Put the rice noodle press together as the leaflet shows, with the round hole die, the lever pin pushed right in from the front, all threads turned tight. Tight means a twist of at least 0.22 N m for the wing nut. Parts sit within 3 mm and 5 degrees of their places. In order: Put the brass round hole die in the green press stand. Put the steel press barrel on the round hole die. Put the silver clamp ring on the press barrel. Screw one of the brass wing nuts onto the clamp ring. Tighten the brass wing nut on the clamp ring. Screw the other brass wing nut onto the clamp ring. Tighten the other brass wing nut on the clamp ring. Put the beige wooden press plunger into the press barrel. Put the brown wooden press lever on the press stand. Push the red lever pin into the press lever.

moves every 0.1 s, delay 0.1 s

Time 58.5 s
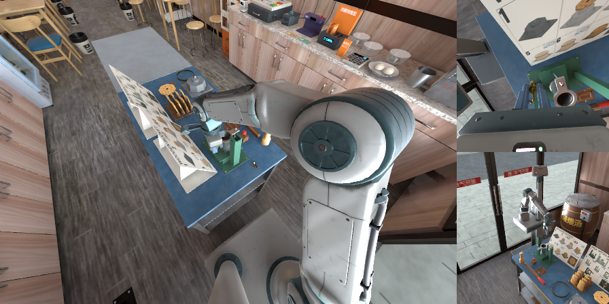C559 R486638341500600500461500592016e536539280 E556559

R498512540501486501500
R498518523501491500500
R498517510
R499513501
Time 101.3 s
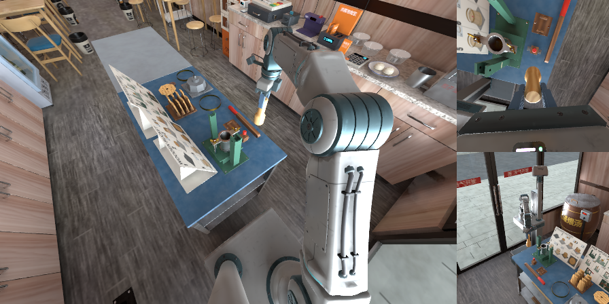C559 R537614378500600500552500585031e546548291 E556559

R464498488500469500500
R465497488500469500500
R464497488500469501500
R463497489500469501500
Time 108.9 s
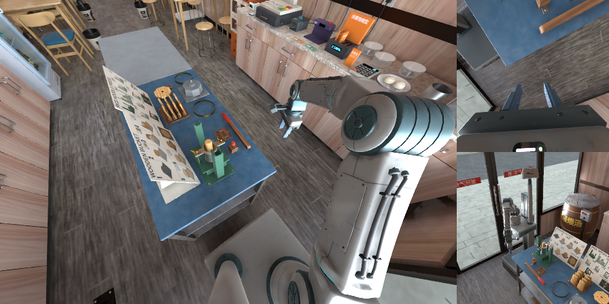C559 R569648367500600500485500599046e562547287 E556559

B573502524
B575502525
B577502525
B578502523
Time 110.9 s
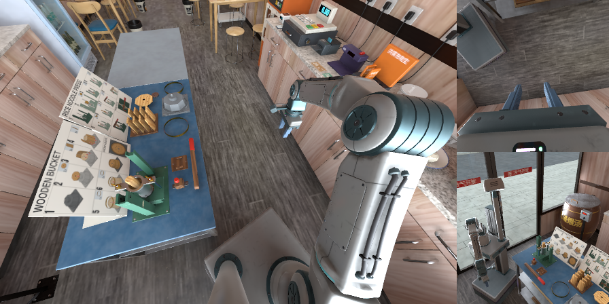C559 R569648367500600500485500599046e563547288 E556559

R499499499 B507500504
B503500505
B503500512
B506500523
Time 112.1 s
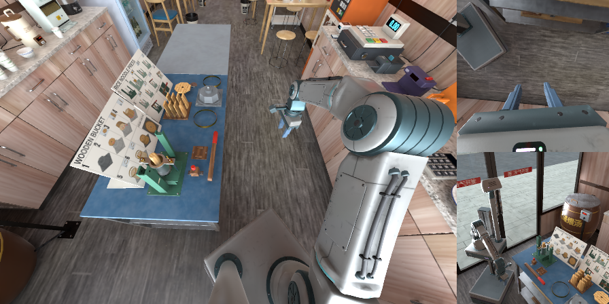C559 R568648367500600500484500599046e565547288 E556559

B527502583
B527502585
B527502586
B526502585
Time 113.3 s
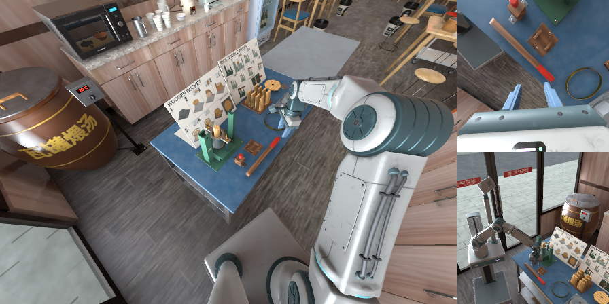C559 R568648367500600500484500599046e565547288 E556559

R501499499 B506501521
B503501512
R501500499
R501500500
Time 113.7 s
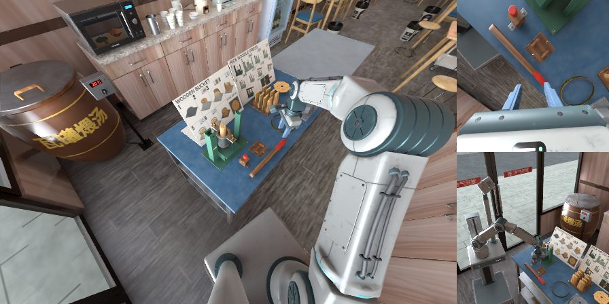C559 R568648367500600500484500599046e564547289 E556559

R501500500
hold
hold
hold
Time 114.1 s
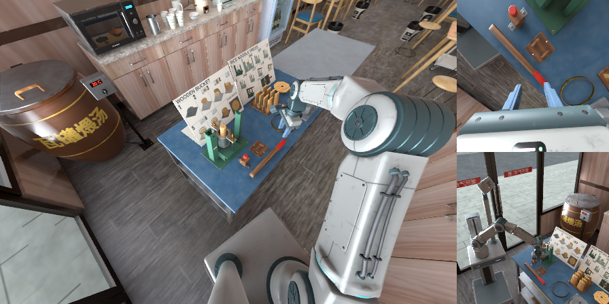C559 R569648367500600500484500599046e564547289 E556559

R498504497500496499500 B500500500
R496510494500491499495
R492517490501484498500
R490522488501479497496
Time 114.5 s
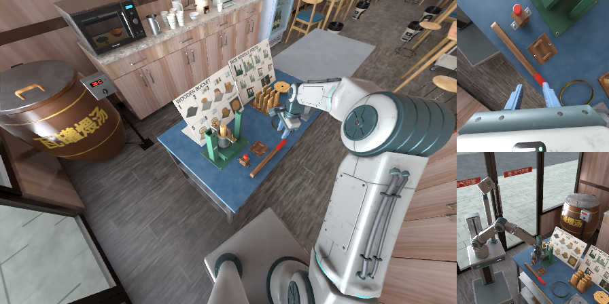C559 R567650366501600500476500597041e564547289 E556559

R488526485502476496500
R487528484502474496500
R488528485502475497500
R489528487502478497496
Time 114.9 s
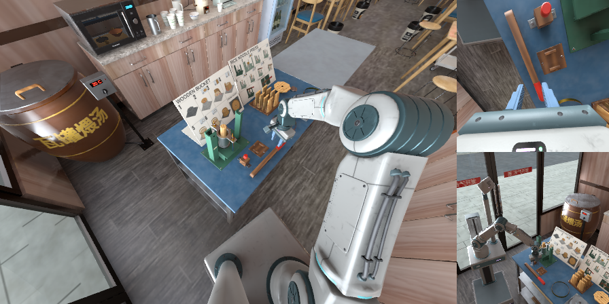C559 R562661360506600504445500583037e563547289 E556559

R492530491502484498500
R494532493501490499500
R498527497500495500500
R499519499500498500500
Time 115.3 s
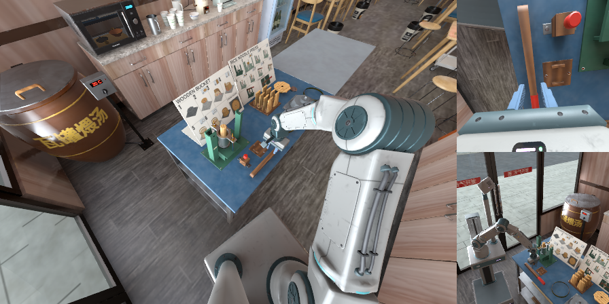C559 R559674356507600507429500570033e563550291 E556559

R500510500
R500506499
hold
R500501500
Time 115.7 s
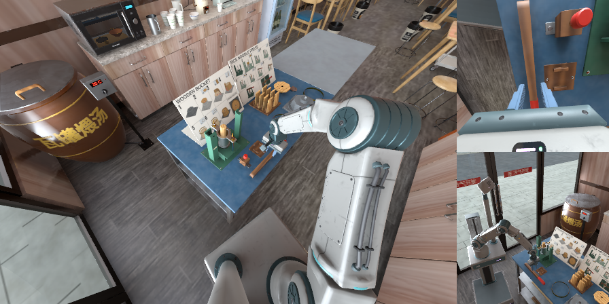C559 R559678356507600507428500570033e563553294 E556559

hold
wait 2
R502509500
R503520500
R504528500
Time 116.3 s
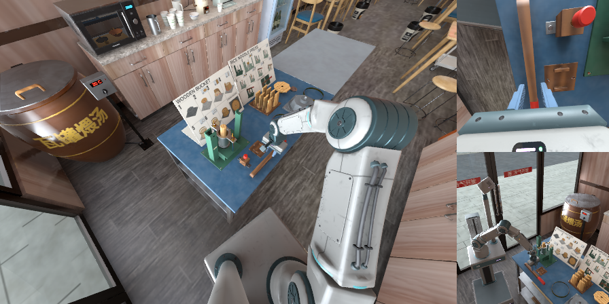C559 R560680356507600507428500570033e563553295 E556559

R503528501
R502523501e496515511
R501517501
R501509501
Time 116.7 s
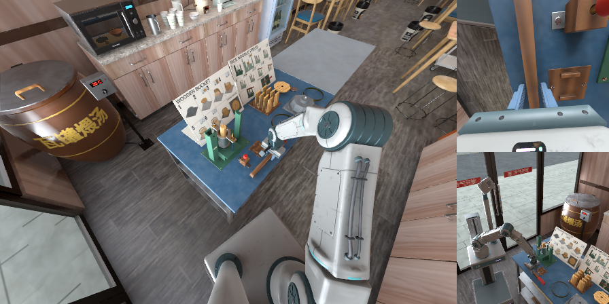C559 R561691356507600507428500570033e562560300 E556559

hold
hold
R500499499500500500467
hold
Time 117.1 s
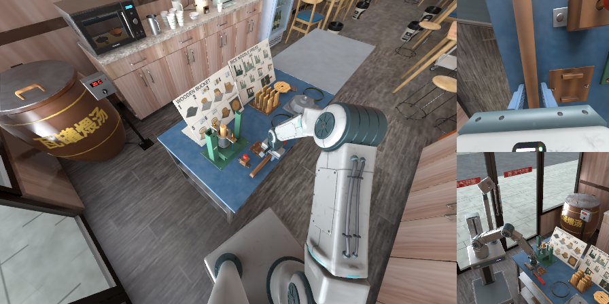C559 R561692357507600507428500570032e562562301 E556559

R500500500
hold
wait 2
R499485500
R498469500
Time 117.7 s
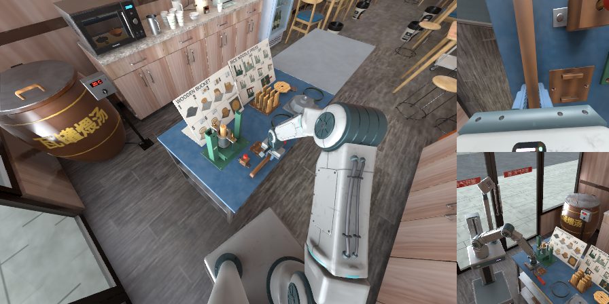C559 R561692357507600507428500570021e562562301 E556559

R495450503
R491441505
R482436509
R475438512
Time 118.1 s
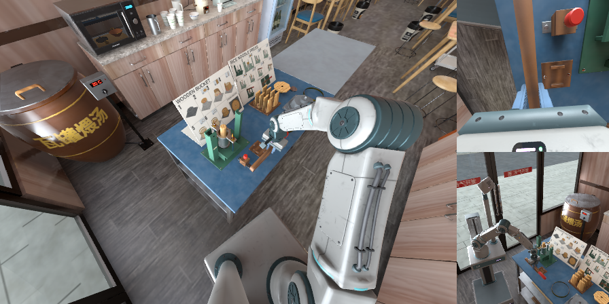C559 R558672358507600507428500570021e562552293 E556559

R468443516500499500500
R462448519e479490492
R457452522
R453456524
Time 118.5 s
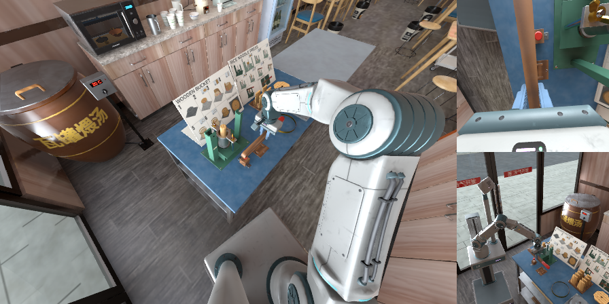C559 R544649365507600507428500569021e557544287 E556559

R453459525500499500500
R452460525
R452459525
R453462525
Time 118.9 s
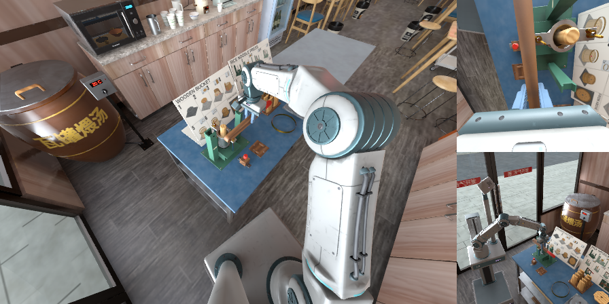C559 R525632376507600507427500568021e547547290 E556559

R458474523
R464488519
R478503512
R490511505
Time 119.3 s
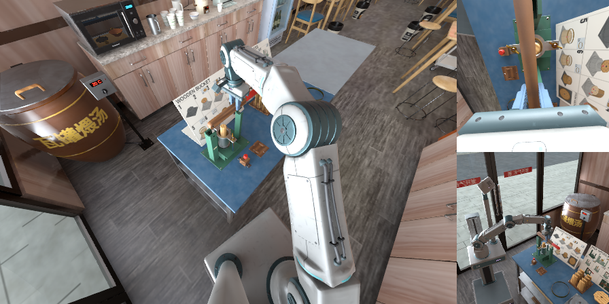C559 R509623384507600507427500568021e537557297 E556559

R499512501
R500508500
hold
hold
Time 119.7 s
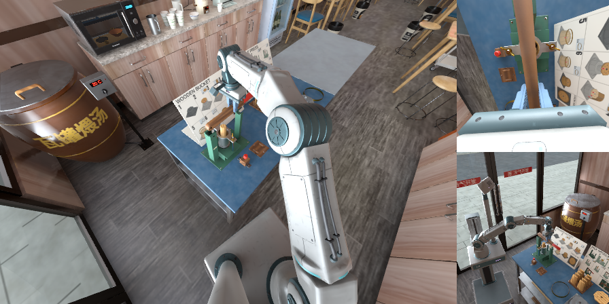C559 R507628385507600507427500568021e535560299 E556559

hold
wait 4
R501507500
R502514500
R502515500
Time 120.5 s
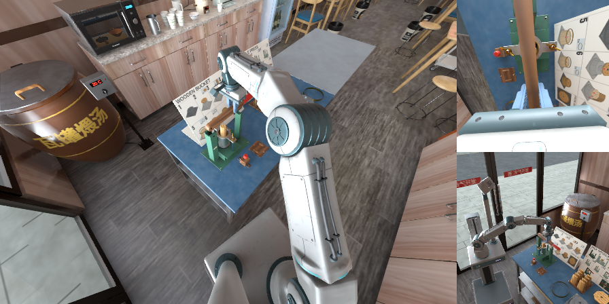C559 R508629385507600507427500568021e535560299 E556559

R501510500
R500506500
R500504500
hold
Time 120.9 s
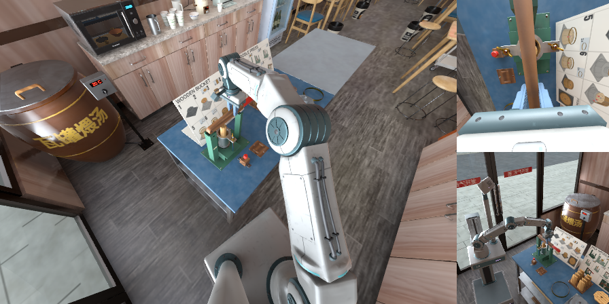C559 R508634386507600507427500568021e536561300 E556559

hold
hold
R500506499
R499513499
R500514499
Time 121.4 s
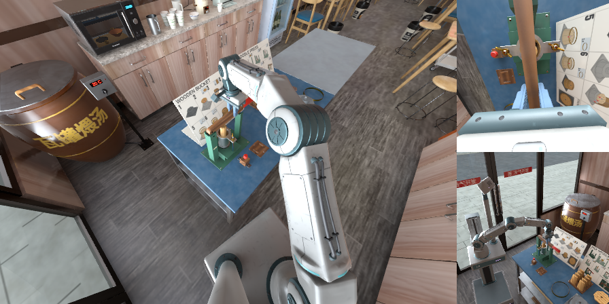C559 R508636385507600507427500568021e536561300 E556559

R500510500
R500506500
R500504500
hold
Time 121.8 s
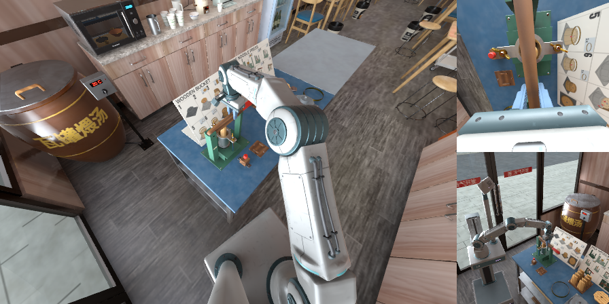C559 R508640385507600507427500568021e536563301 E556559

hold
hold
R500501500500500500519
hold
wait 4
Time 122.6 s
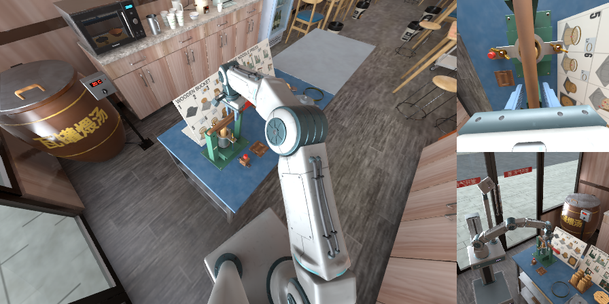C559 R508640386507600507427500568040e535563301 E556559

R501492499
R501478498500501501500
R506470488499506501500
R513471473498515501500
R520484460498523502500
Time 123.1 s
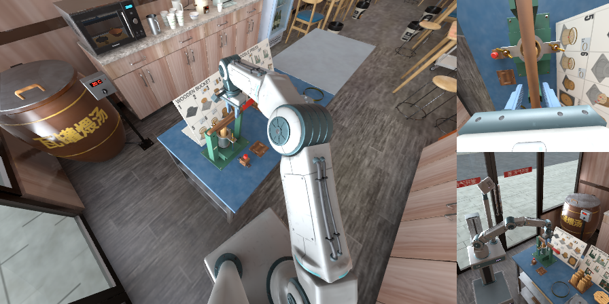C559 R508633384506600507429500571040e537559299 E556559

R524500452498528503500
R526518449497530503500e512465468
R524530452497529503500
R520542459498524503500
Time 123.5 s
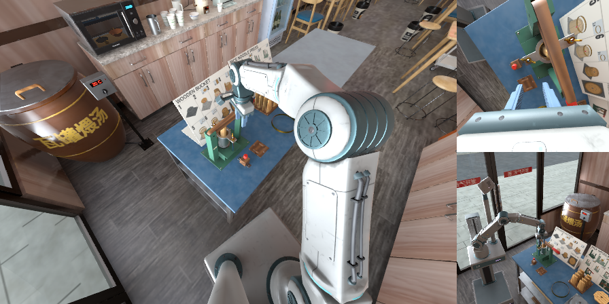C559 R517632366504600502459499591040e542543286 E556559

R516552469499519502500
R511556479499513501500
R505553488499507501500
R502543494500503501500
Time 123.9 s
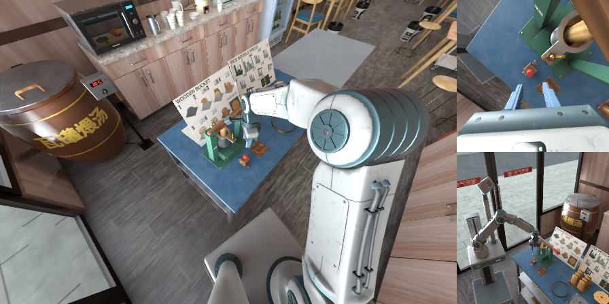C559 R524652353501600500487500599040e544541284 E556559

R501531497
R500519499
R500510500
hold
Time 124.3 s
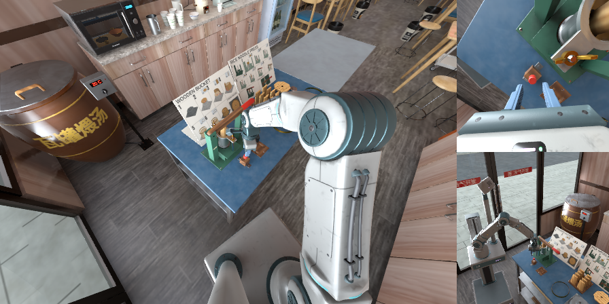C559 R525666351500600500489500599040e544546289 E556559

R500501500
R500500500
hold
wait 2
R500508499
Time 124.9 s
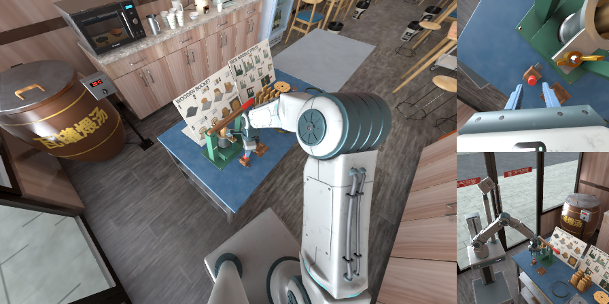C559 R525667351500600500489500599040e544547290 E556559

R501518499
R501525499
R501526499
R500521499
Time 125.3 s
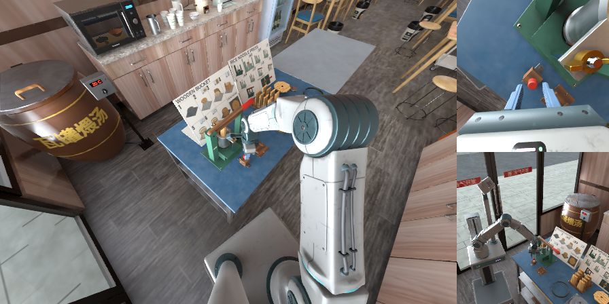C559 R525674351500600500489500599040e544550292 E556559

R500515500
R500508501
hold
hold
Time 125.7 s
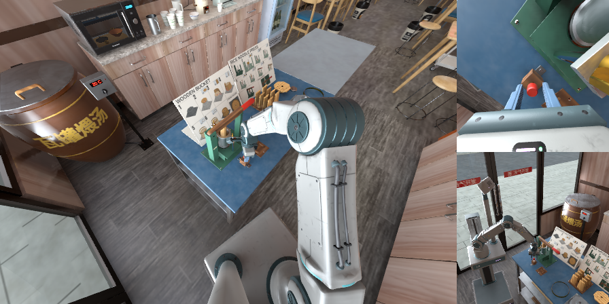C559 R525680351500600500489500599040e543554296 E556559

R500499499500500500460
hold
hold
hold
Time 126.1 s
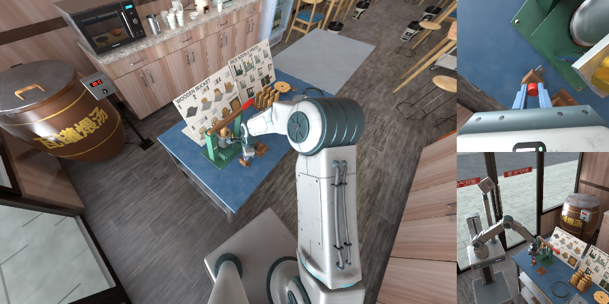C559 R525680350500600500489500599021e543554296 E556559

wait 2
R500486500e498491493
R500471500
R500456499501500500500
R500453497503498500500
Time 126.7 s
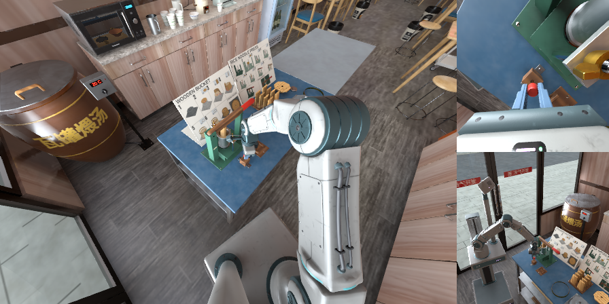C559 R525674351500600500489500599021e543550293 E556559

R497461492512494502500
R493474485521491504500
R491484480526488506500
R489487480528487507500
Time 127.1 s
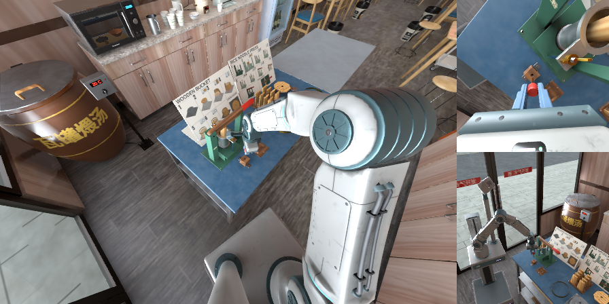C559 R524659348497599516483484597021e544537280 E556559

R488489483528487508500
R486488486528487510500
R484488491527486512500
R483487495527486513500
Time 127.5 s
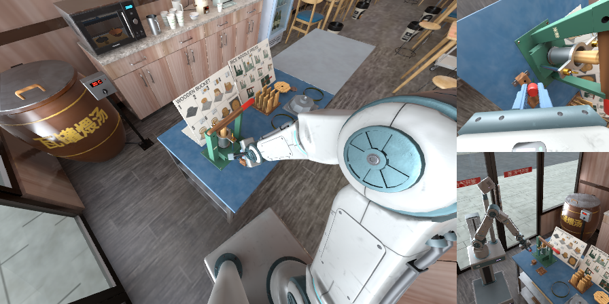C559 R519654341481584550470446579021e543529267 E556559

R481486499526487514500e510509516
R479485501526487516500
R479484503525487517500
R479484504524487518500
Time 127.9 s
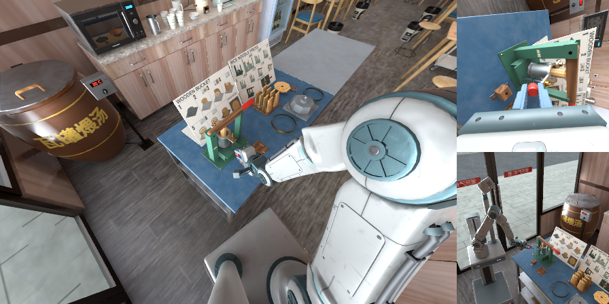C559 R511648339457556570470417548021e547531272 E556559

R480485505522487518500
R482487506519488517500
R486489506516491515500
R488491505512493512500
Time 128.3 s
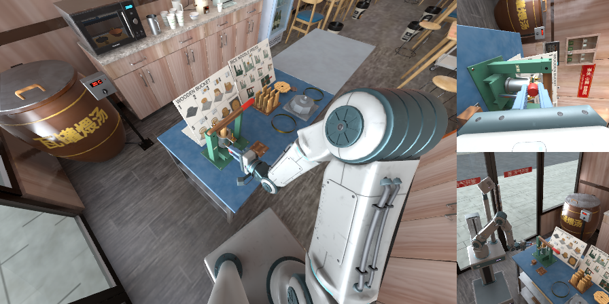C559 R503642341435521573486402516021e552543286 E556559

R491493504509495509500
R494495502506496506500
R497497501504497504500
R498498501
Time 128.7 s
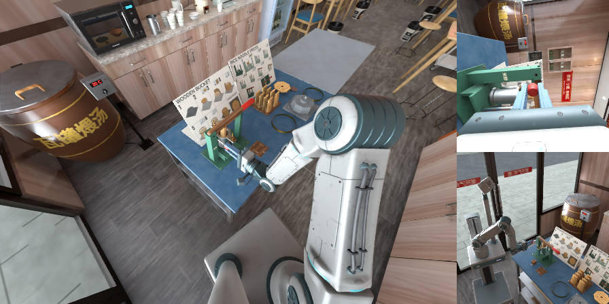C559 R499639342428502569498400502021e554551293 E556559

R499499501
hold
hold
hold
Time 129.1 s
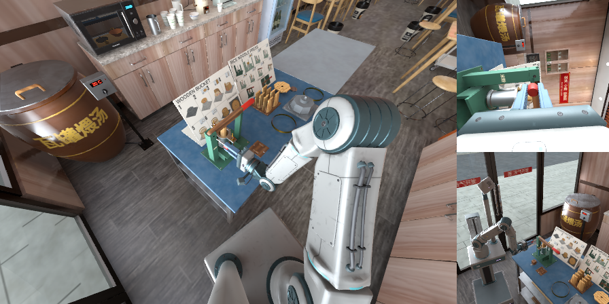C559 R499639342427500568500400500021e554552294 E556559

hold
R494497504500501500500
R489495508
R487496509
R490499508500501500500
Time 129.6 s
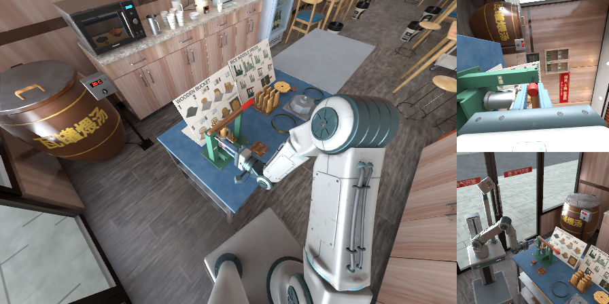C559 R496638344427500568500400500021e553551294 E556559

R492500508
R490499509
R487499511
R486500513
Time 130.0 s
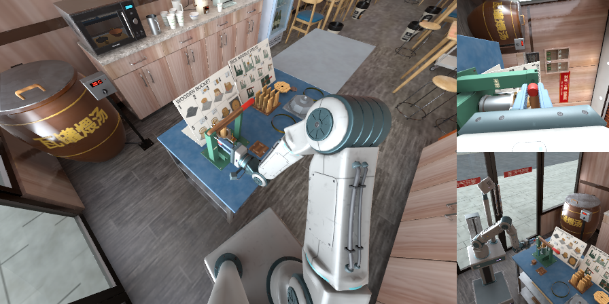C559 R492638348428500569500400500021e551552294 E556559

R487500512
R489500510
R493499507
R495500504
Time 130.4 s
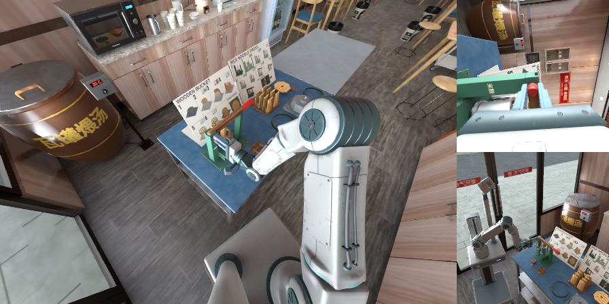C559 R487638353428500569500400500021e548553295 E556559

R498500502
hold
hold
R498500502
R497500503
